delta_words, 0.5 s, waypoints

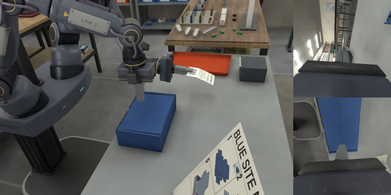R -63 448 654, 3 100 -1, 96 -3 -29, 0. L 132 481 859, 95 11 -29, -10 99 3, 0. Base. Camera 618, -5 57 82, 100 9 0

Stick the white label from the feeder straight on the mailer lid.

R right 0 tipaway 0 L left 155 down 2 near 113 tipaway 1 tipleft 3 B500500500
